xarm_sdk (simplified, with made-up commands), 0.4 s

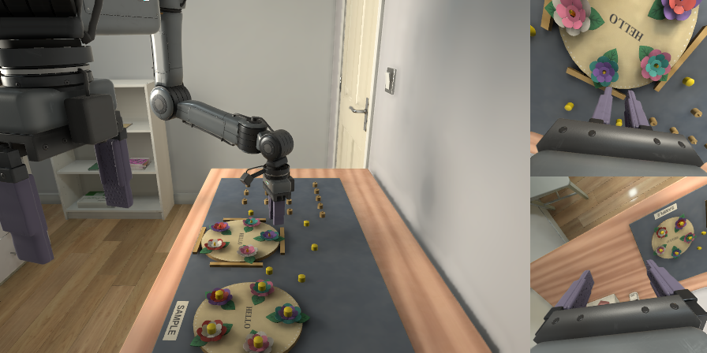R 326 -430 374, 0 0 -100, 0 100 0, 94. L 347 177 64, 0 0 -100, -56 83 0, 25. Base. Camera 580 -662 530, -28 89 -37, 96 29 -1
right.set_servo_cartesian([325.7, -429.9, 373.6, -180.0, 0.0, 180.0])
right.set_gripper_position(850)
left.set_servo_cartesian([347.4, 177.2, 63.8, -179.9, -0.2, -146.1])
left.set_gripper_position(228)
base.move(0.0, 0.0, 0.0)

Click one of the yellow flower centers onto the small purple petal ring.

right.set_servo_cartesian([325.4, -429.6, 373.5, -180.0, 0.0, 180.0])
left.set_servo_cartesian([384.5, 170.2, 59.8, -179.9, -0.2, -142.9])
base.move(-0.1, 0.1, 0.0)
